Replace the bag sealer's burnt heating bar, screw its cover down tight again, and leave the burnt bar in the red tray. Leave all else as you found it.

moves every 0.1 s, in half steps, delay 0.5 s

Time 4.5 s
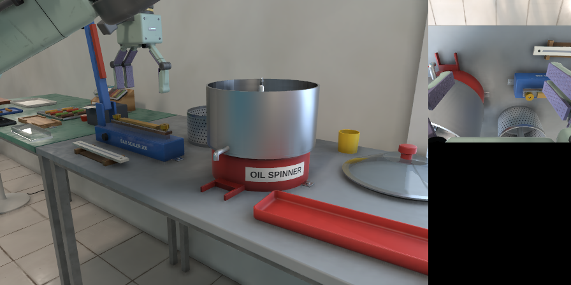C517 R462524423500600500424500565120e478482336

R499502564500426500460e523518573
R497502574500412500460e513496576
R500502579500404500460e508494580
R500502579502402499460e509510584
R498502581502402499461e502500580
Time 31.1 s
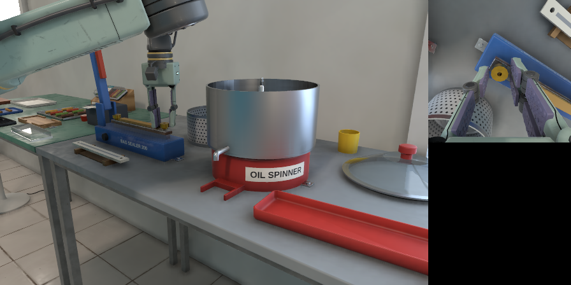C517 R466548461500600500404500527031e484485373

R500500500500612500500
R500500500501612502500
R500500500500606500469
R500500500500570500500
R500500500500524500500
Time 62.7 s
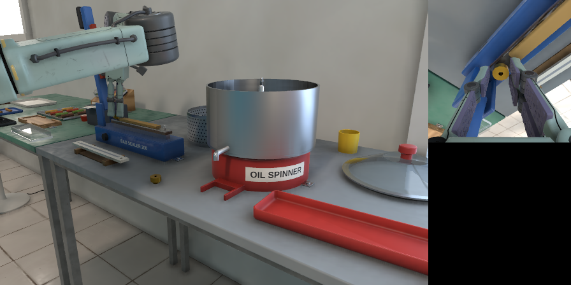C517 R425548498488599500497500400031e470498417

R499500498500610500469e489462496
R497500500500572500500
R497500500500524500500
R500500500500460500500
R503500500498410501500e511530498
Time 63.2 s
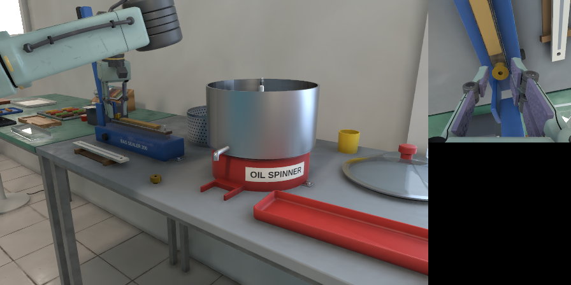C517 R425548497495599510411500455031e471491412

R503500503500386503500
R503500503501380502500e507536508
R500500503503382500500
R500500503502380499500e493526522
R500500503502378499500
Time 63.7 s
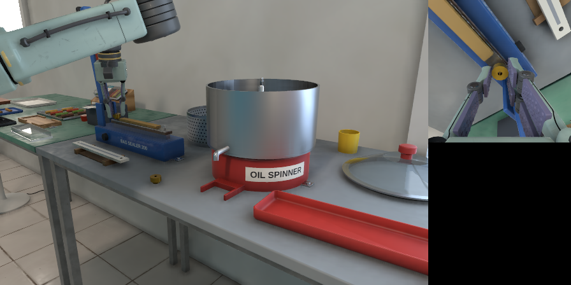C517 R425548497497599511403500475023e470487411

R500500503503388500500e488518523
R500500503501430502500
R501500502500480500510
R501500502502542499509
R502500499502590499500e511484480
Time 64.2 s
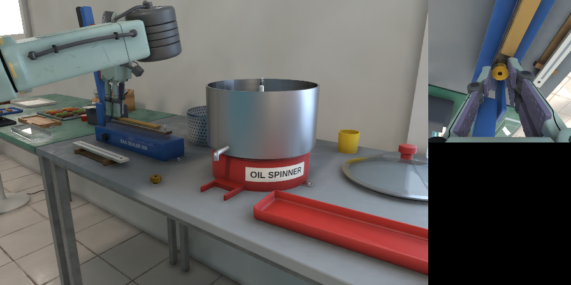C517 R425548497489599502478499402022e471496414

R500500497501614502500
R500500497501618502500e509470477
R499500498500616500500
R499500498500618500500e498462486
R497500497498618501500
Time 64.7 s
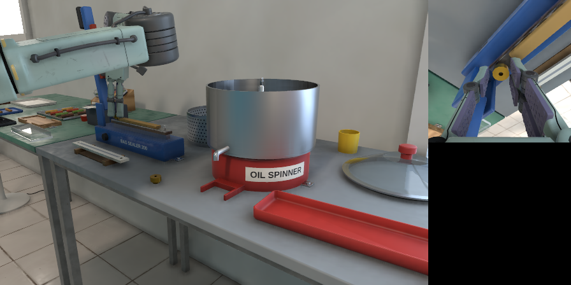C517 R425548498489599500498500400031e470498417

R499500498498610501469e489464499
R498500501500572500500
R497500500500522500500
R500500500500462500500
R503500500500410500500e511530498
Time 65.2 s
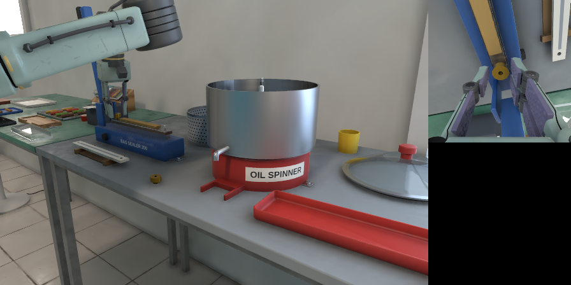C517 R425548497495599510411500454031e472491412

R503500500500386500500
R503500500500382500500e505534509
R504500502500382500500
R503500503500380500500e494526518
R501500504502380499500
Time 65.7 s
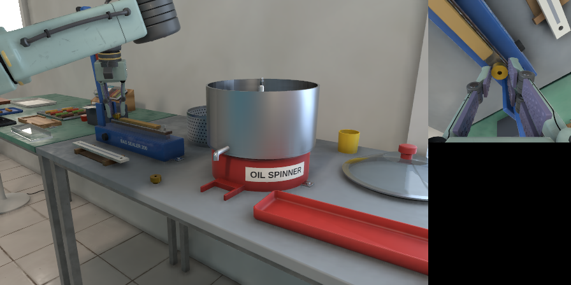C517 R424548497497599511403500474023e470487412

R501500504502390499500e489518520
R503500503503430500500
R503500503503474500500
hold
hold
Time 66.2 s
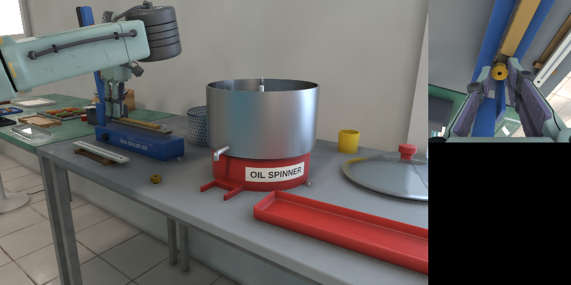C517 R425548497488599502478499402022e471496414

R501500502502548499510
R501500502500596500508e510482481
R501500502500618500500
R500500500500618500500e507468478
R499500498500616500500
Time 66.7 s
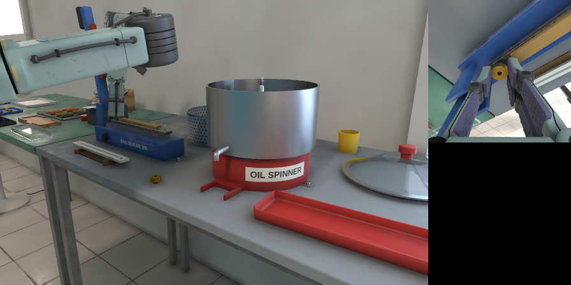C517 R425548497488599497520500402022e470499417

R500500497500618500500e498462486
R499500498500618500500
R497498500500610500469e487460498
R497500500500572500500
R499500498500526500500
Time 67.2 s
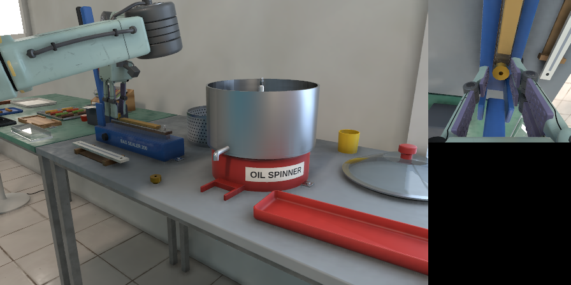C517 R425548497491599507439500421031e472495413

R502500499498462501500
R503500500498410501500e513534500
R503500500500384500500
R504500502500380500500e505534509
R503500503500380500500
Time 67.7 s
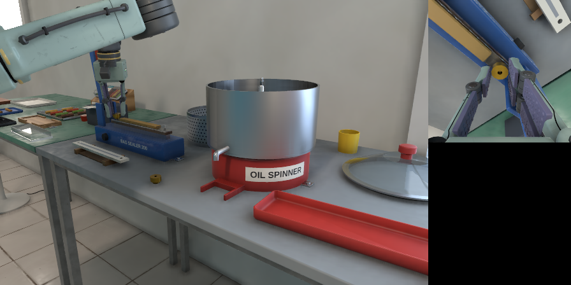C517 R424548497500599512400500495023e470485411

R503500503502382499500e494526518
R503500503503382500500
R503500503503392500500e490518519
R503500503502432499500
R503500503502480499510
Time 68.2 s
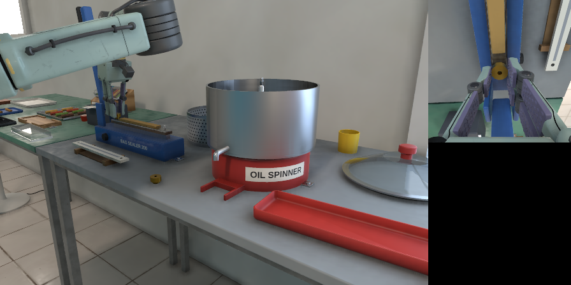C517 R424548497490599506439499421022e472493413

R503500503502542499509
R504500502502592499500e511482480
R502500499500612500500
R500498497500614500500e509470477
R499502498500616500500
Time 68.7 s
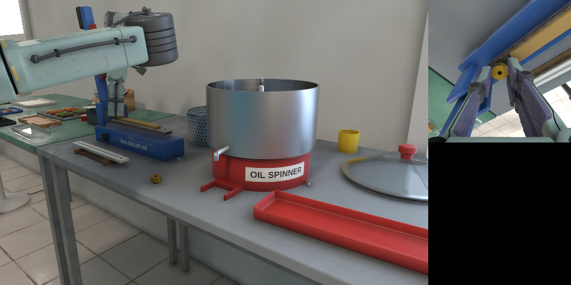C517 R424548497488599497519499402022e469498417

R499500498500616500500e498464486
R497500500500616500500
R497498500500610500469e487460498
R499500498500572500500
R499500498500524500500
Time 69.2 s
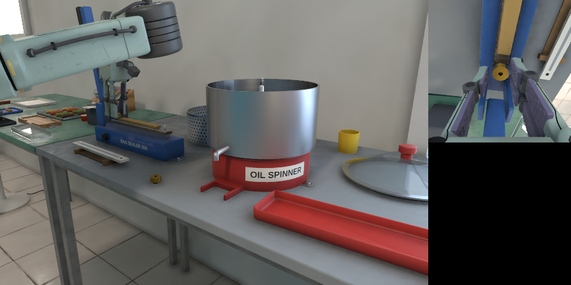C517 R425548497491599507438500422031e472494413

R500500500498462501500
R501500502498410501500e511532501
R501500502501384502500
R501500502503382500500e505534509
R503500503500380500500
